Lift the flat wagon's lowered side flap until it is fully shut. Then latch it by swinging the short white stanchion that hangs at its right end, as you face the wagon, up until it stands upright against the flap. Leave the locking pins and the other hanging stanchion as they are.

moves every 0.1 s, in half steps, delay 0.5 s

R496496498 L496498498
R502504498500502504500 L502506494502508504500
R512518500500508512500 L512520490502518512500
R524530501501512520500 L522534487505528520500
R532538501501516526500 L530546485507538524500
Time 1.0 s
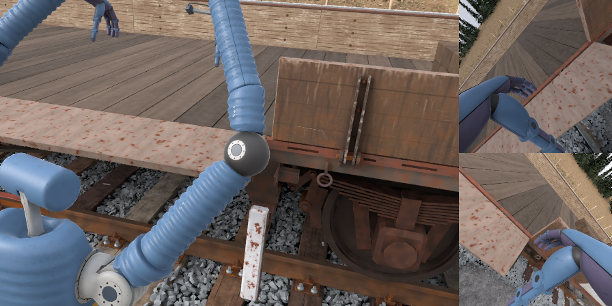C525 R497567575500600500528500596116t515473639i523611642m506611642r489611637e514604473 L390558612500600500473500404116t515527639i523389642m506389642r490388637e299588555

R538546503503518530500 L536554483507544528500e501510522
R538552503503520534500 L535558479507548532500e505510522
R540558501501522538500 L535560477507550532500e509512524
R540564501501524540500 L535564477507550532500e511516528
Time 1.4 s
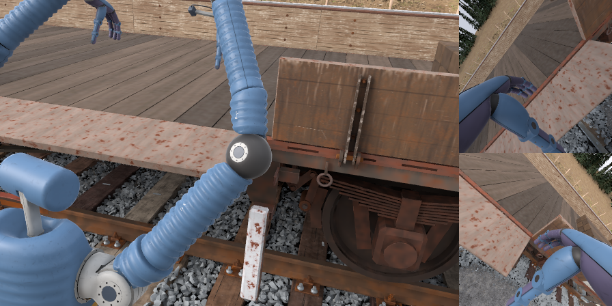C525 R499570576492600500532502595116t515473639i523611642m506611642r489611637e517606472 L393562611492600502462499408116t515527639i523389642m506389642r490388637e299589557

R540566503501524540500 L535562477509552532500e515516528
R540568505501524538500 L535562477509552532500e517514528
R540572505499522538500 L535562479509552532500e517516530
R538574503495522538500 L535562479509552530500e519516530
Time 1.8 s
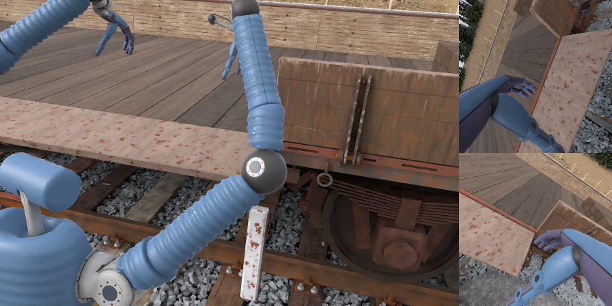C525 R507582577469595504544510589116t515473639i523611642m506611642r489611637e528616468 L400574608473595514434492426116t515527639i523389642m506389642r490388637e299591561

R538574503491522538500 L535562479509552530500e519518530
R536574505489524538500 L533564479509552530500e521518529
R534572505489522538500 L531566479509552530500e523518531
R534570505491522538500 L530568481509550530500e523520533
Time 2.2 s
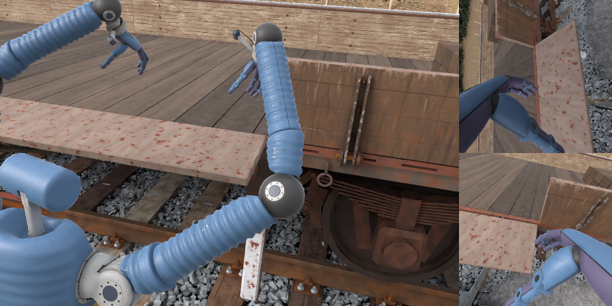C525 R516598579442580513554526580116t515473639i523611642m506611642r489612637e539631463 L409589604459584536413475458116t515527639i523389642m506389642r490388637e301594566

R534566505491522538500 L530570483511552530500e523522533
R536562505491524538500 L530574483511552528500e521524535
R536556507487522538500 L528574483511552528500e521526535
R534550509483520536500 L528570485511554528500e523526535
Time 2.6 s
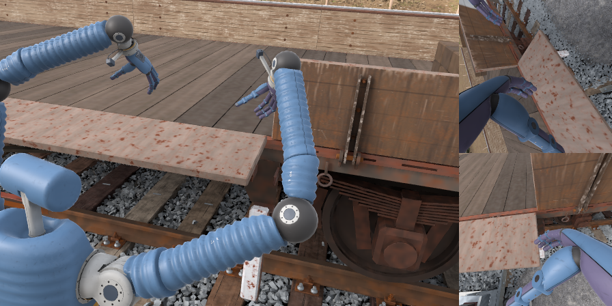C525 R523612580426565518556545569116t515473639i523611642m506611642r489612637e547645458 L416601601459573555410459486116t515527639i523389642m506389642r490388637e304597572

R532546509481520537500 L528568487511554528500e527528535
R532546509481520537500 L530564487511552528500e529526533
R530552507479518535500 L532554487513552528500e535524529
R526562505479518535500 L536542485513554528500e537524527
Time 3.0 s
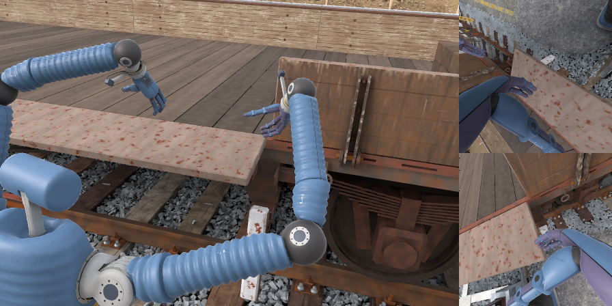C525 R530625582414543527551565556116t515473639i523611642m506611642r489612637e553658454 L424616599469559574421441514116t515527639i523389642m506389642r490388637e306602579

R520574503481518535500 L536534485513554526500e537524525
R514586504481518535500 L536530487513554526500e535522523
R504592502483516530500 L536534489513554526500e533524525
R496592500485512522500 L534544493515554526500e533530529
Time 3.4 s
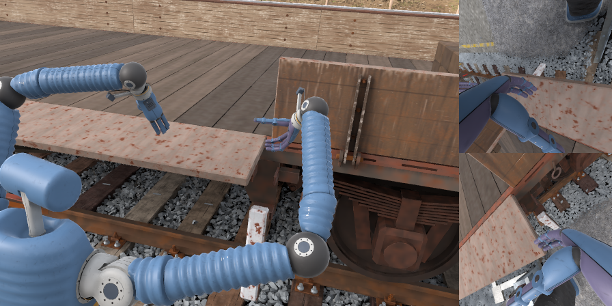C525 R538635585409524535537584539116t515473639i523611642m506611642r489612637e555665453 L432629598490548587445424535116t515527639i523389642m506389642r490388637e310607585

R490594502486510518500 L526566497515554526500e525538535
R482592506486508516500 L518588502513552526500e517546542
R470584513486506516500 L510610506518540518500e513544540
R454572519488506514500 L506624508528522505500e517534530
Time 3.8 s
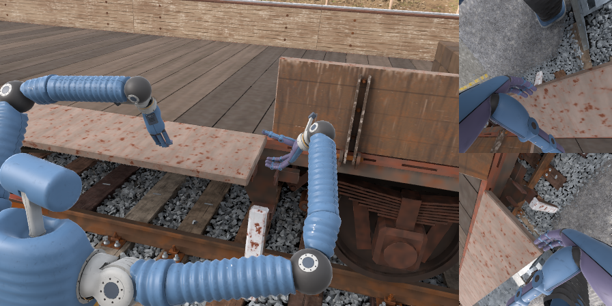C525 R541652587411507544519595523116t515473639i523611642m506611642r489612637e558677448 L442636595517540590477413543116t515527639i523389642m506389642r490388637e314612590

R445550525492504510500 L504622518538510495500e523524519
R439528530496502504500 L507612534542502491500e530522515
R441508530 L511584554540500489500e532522515
R447498527 L516550570534500489500e528522515
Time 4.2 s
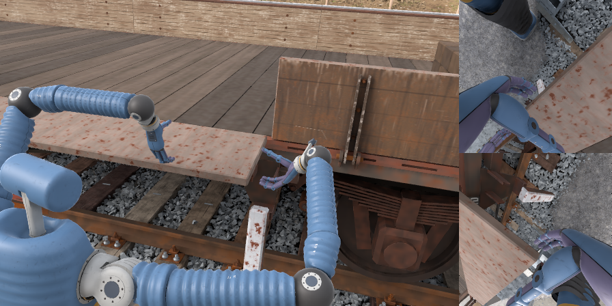C525 R539671589413500549507599512116t515473639i523611642m506611642r489612637e559687445 L449654596542535584506407535116t515527639i523389642m506389642r490388637e316620598

R457494523 L516520568526500491500e520516511
R464494519 L511506556520500493500
R476494509 L505498536514500496500
R486492500
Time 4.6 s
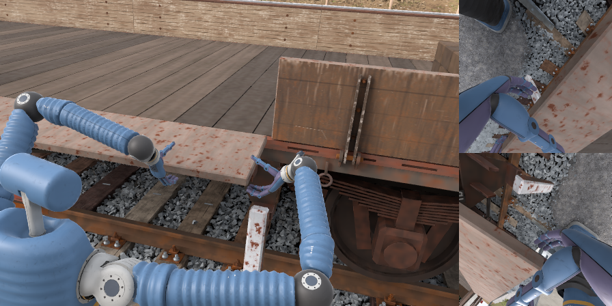C525 R527679595414498551502600509116t515473639i523611642m506611642r489612637e559687447 L452676603547508588502400507116t515527639i523389642m506389642r490388637e320625602

L498494500
R498496498
hold
hold
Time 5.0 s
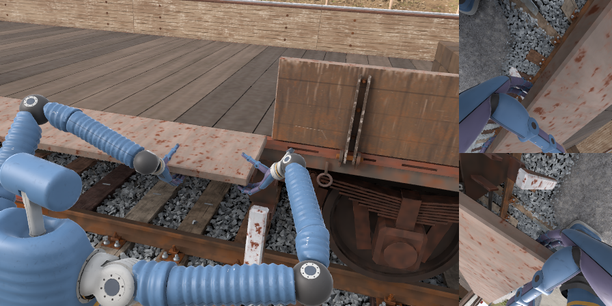C525 R520679600414498551502600509116t515473639i523611642m506611642r489612637e559683450 L455679615547492588498400492116t515527639i523389642m506389642r490388637e321627603

hold
R494494496 L494494498
R492492496 L492492498
R494492496
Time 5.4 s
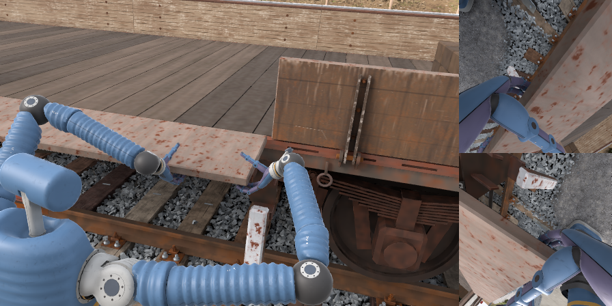C525 R520679600414498551502600509116t515473639i523611642m506611642r489612637e559683450 L455679615547491588497400491116t515527639i523389642m506389642r490388637e321627603

L496496498
hold
hold
R496486498 L496486498
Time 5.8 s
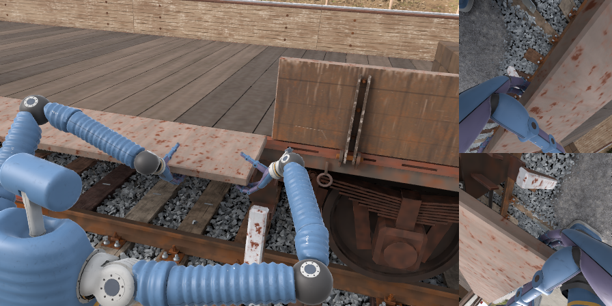C525 R520678600414498551503600509116t515473639i523611642m506611642r489612637e559683450 L454678616547491588497400491116t515527639i523389642m506389642r490388637e321627603

R494476498 L494476496
R492470496 L494470496
R494468496498500500500 L494470498
R496464498 L494466500498498500500
R496456500496500500500 L496454500496498502500i500506502
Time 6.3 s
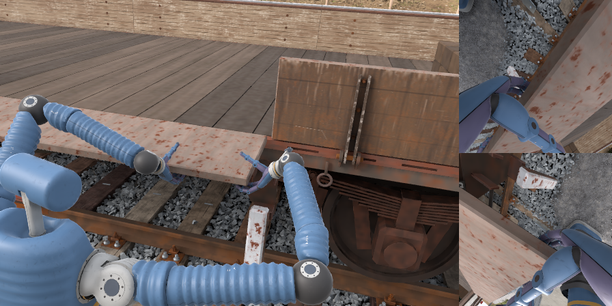C525 R520678600414498551502600509116t515473639i523611642m506611642r489612637e559682450 L455678616547491588497400492116t515527639i523389642m506389642r490388637e320627603

R496442500494502500500i500490504 L496438502492500502500i500512505
R496424502492502500500i501485505m501493501r501493502 L494422504488500504500i500520508m500507501r500506502
R496402506486500498500i501479508m502490502r502489504e489438542 L494400508482500504500i500530512m500511502r500511503
R494388512480500497500i502475508m502487502r502487504e482412558 L496384516474500507500i500536514m500514503r500512504
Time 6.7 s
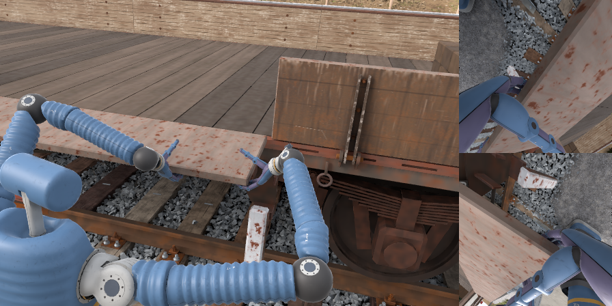C525 R519674600414498551502600507116t515473639i523617640m506613642r489613637e559680451 L454674616547491588497400492116t515527639i523382640m506387642r489387637e319625602

R497384522474500497500i502472509m502485502r502485505e474396571 L501378528468500509500i500540514m500516503r500514504
R499380530472500497500i501470509m501484502r502483505e468394581 L503374536464500511500i499542513m500517503r500516504
R503376536474500497500i500469509m501483502r501482505e462394587 L507370544464500511500i499542512m500517502r500516503
R503374540478500497500i499468508m501483502r501482505e458402589 L509368552464500511500i499543511m499517502r500515503
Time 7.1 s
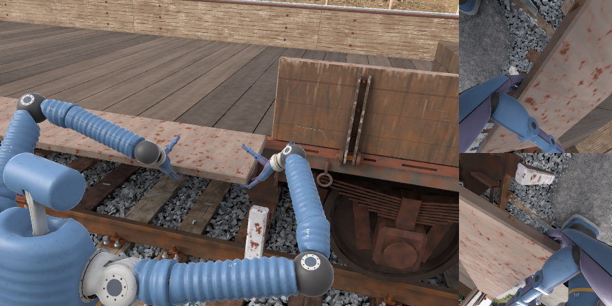C525 R521668602415496552496600501116t515473639i522626636m505620640r488622634e558675454 L455668617547497588499400497116t515527639i523366632m506380640r489379635e315624601

R505374546482504496500i499468508m501483501r500483504e460422595 L512370560466500511500m499516501r500515503
R507376550484506496500i499468507m500483501r500483503e457430597 L514372566466502509500m499516501
R507378554490508494500i498469507m500484501e457440597 L514378572470502509500r500513502
R505380556494510492500e454448595 L514382576474500507500
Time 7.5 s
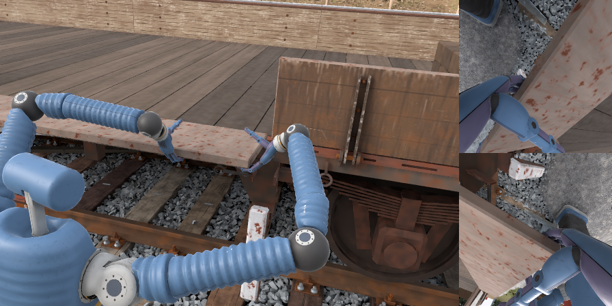C525 R522651606415502553492598483116t515473639i524621638m506617641r490617636e553658466 L456651622546517587504401517116t515527639i523375636m506384642r490384637e315622600

R507384556500512492500m501486500e454452589 L514388576482500504500m500514500r500511501
R507388556506514490500r500491502e456460583 L514394576i499528506
R505392554514516488500i498471505r501494501e458464571 L514400576m500514499
R505398554518518488500i498469505m502488500r500496501e462470563 L512408574502498496500r500511501
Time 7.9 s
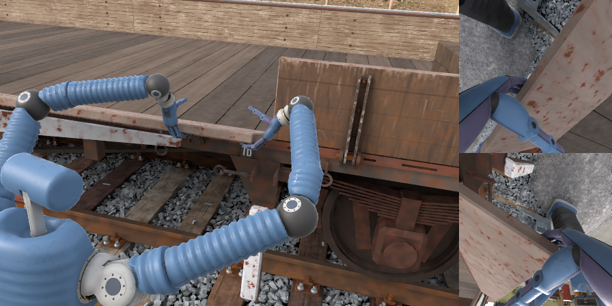C525 R525632615417508555490595470116t515473639i525614641m506612642r490610638e546645482 L459631632545538581511408537116t515527639i524385640m506388643r490389638e325621598

R505406552522518487500r500498500e467478553 L508418572504492492500
R505412552526520487500i499465505r500499500e471476543 L504424568506482488500i499531504m500518500r500512501
R507420552526520487500i500463505r500501500e471478535 L495434552505466480500i499532504
R507426550526518489500i502461505m503487501r500505499 L483442534505452470500i499532503m500519500r500513501
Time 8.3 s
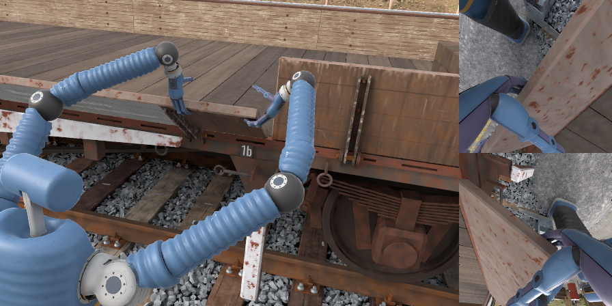C525 R528612628423511562491596473116t515473639i523615641m505610642r490605639e539638496 L464611647543547577514412546116t515527639i524386642m506387642r489388638e340618592

R505434548526518491500i503459505r500507499 L466442519505436458500i498529503m499517501
R505440544528518491500i505457505m505486501r500506499 L450444507505426450500i498525502
R503446540530516491500 L432446504502418440500i498518501m499510501r500508502e464474487
R505452538530516491500i507457506m505485502 L418446510500414430500i499508500m500506501r500506502e450472489
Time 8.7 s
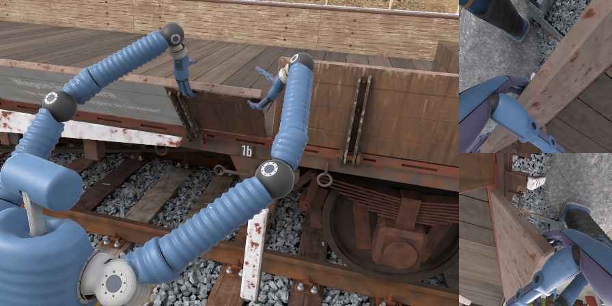C525 R531598639432508572496599485116t515473639i519620640m504611642r490604639e533633504 L465599659536545582503412547116t515527639i524389643m506388641r490389637e354616585

R505456538532516491500 L411450526498416422500i499499500m500502501r499506502e444478495
R505460538532514493500i508457506m505484502 L409454542496420418500i500480498m500494500r499499500e444486501
R505464540532512493500i509456506m506483502 L411466558494428414500i501477497m500488500r500492499e440494512
R505464540532512493500i510456506m507482502 L416474574494432412500i501481497m500489499r500492498e442502517
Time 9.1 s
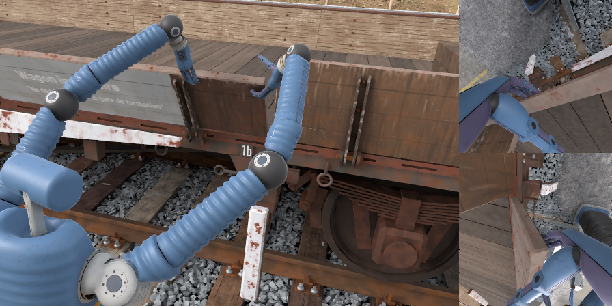C525 R533591646439503579499600495116t515473639i517622639m504612641r490611638e530630508 L458589662509537592461416537108t515527639i523409646m506398642r490393637e348611583

R505466538532512493500 L424492588494438408500r500495499e441514526
R505468536532510493500i511457506m506483501 L436504592494444404500i500497499e441522532
R505472534532508493500 L450520589493452402500m500499500r500499500e439530538
R503476534530508493500m503494500 L462528585493458402500e439534538
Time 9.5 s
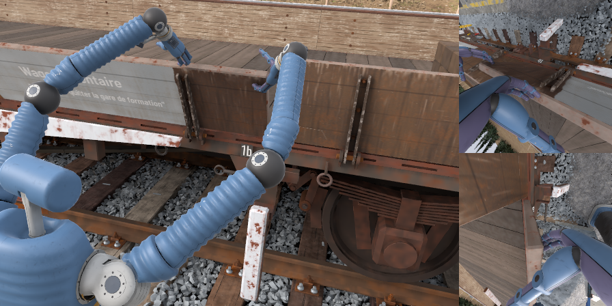C525 R535587651446496584502600506116t515473639i516622638m504614641r490611638e529630508 L438580667477544587411454499112t515527639i522403645m506398643r489396639e333607583

R505478532528508493500i509464504m500508500 L474536581494464404500e443538539
R503480530526506493500m499514499 L484538576494470406500e451542539
R503482530522504493500i507478501m497513499 L494536566494480416500e463542537
R505488530518504496500i505491500 L499534556496486430500
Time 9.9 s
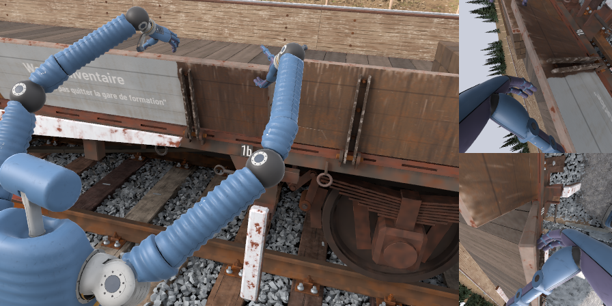C525 R536584657451489586504599515116t515473639i520615641m508600643r490611638e530630508 L424580685478565572410516459116t515527639i523389642m506390642r489389638e319611589

R505492526516504498500i504502501 L505536544499490446500
R505490522516504498500i503509501m499501500 L511540536499494460500
R505492520514504498500i502514500 L511526530499496478500
R505494522512504498500i502517499 L509508528
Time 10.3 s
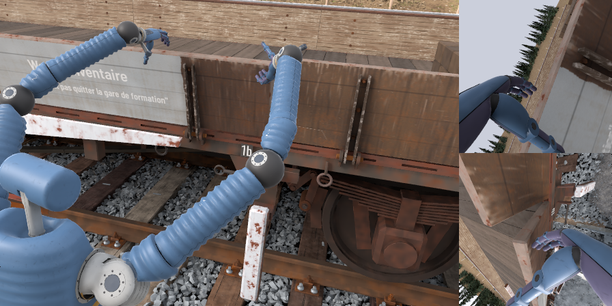C525 R538581662454480587507596526109t515473639i527586645m509607643r490611638e530631509 L421589702510574567452562438116t515527639i523389642m506389642r489389638e307619597

R505496522512504498500i501520498 L507496526e536508507
R503496522510504498500i500519497 L505496526e536508507
R501498520510502498500i499515496 L501496524e532510507
R498496516508502498500i498509497 L499498522e532512509
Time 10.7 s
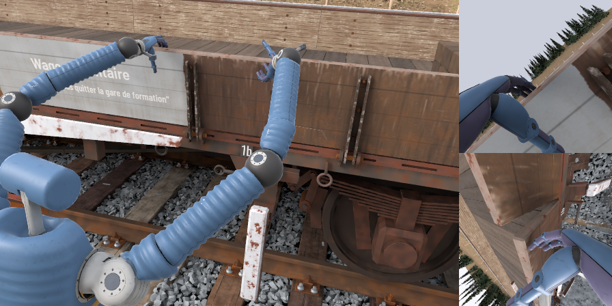C525 R539579668456474586509594534111t515473639i528587646m506611642r490611638e530633512 L424597712531568566480573435116t515527639i523389642m506389642r489389638e304626603

R498496512506502498500i496501499 L498494516i500502501e530510507
R496494508506502498500i496498501 L498494512i500504501
R498494506506502500500i497497501 L498494508
R498494504504502500500 L498496506i499507502
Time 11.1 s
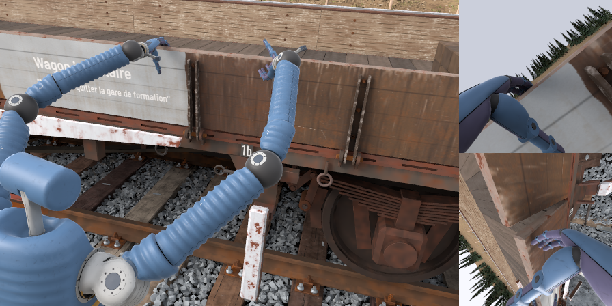C525 R541579672458468585511591540116t515473639i529609643m506611642r490611638e530634515 L427597718531568567481573434116t515527639i523388642m506389642r489389638e310627604

R496494502504500500500 L500494504i499509502
R496494502 L498494504
R498494502502502500500 L498494502i500510503r500502500
R496494500 L496494500i499511503
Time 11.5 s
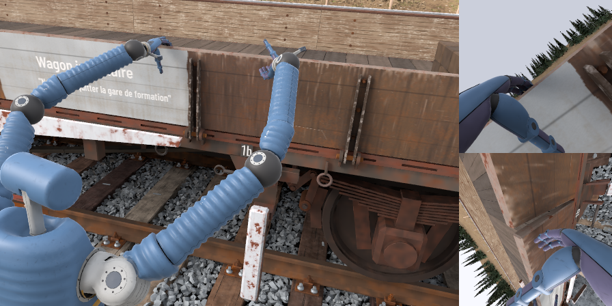C525 R542579676458465584513589544116t515473639i524612642m506611642r490611638e530635516 L427598723531568566481573434116t515527639i524384641m506389642r489387637e314628604

R494494498 L496494498i499512503
L496494498i499513503r500503501
L496494496i499514503
L496494496i499515503r501503501
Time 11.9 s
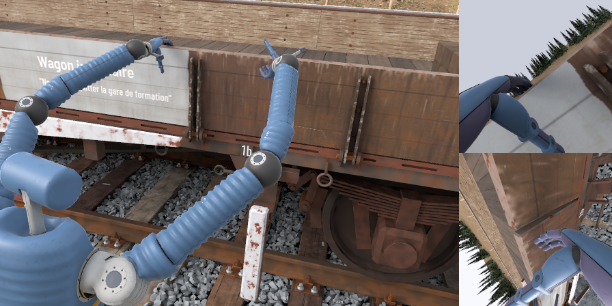C525 R542579677458463583513588545116t515473639i523611642m506611642r490611638e529636518 L428598726531569566481572434116t515527639i523384641m506389642r489387637e317629605

L496494496i499515503
L496496496i499515503
L496496496i499516503
L496496496i499516504
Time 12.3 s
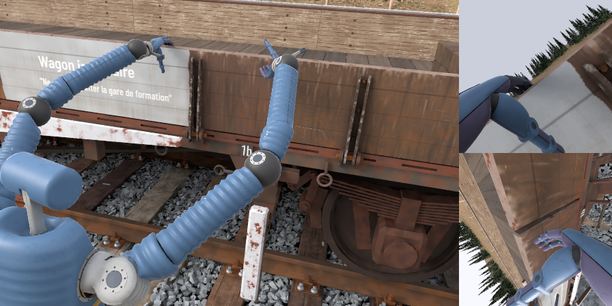C525 R542579678459463583513588546116t515473639i523611642m506611642r490611638e529636518 L429598728531569566481572433116t515527639i523385641m506389642r489387637e319630605

L496496496i499517504
L498496498
L498496500i498517503r500502500
L498500502
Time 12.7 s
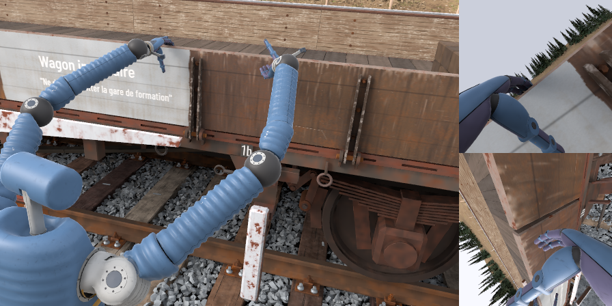C525 R542579678459463583513588546116t515473639i523611642m506611642r490611638e529636518 L429598729531569566481572433116t515527639i523386641m506389642r490388638e320630606

Lr499499500
hold
Lr500498500
Li499511503
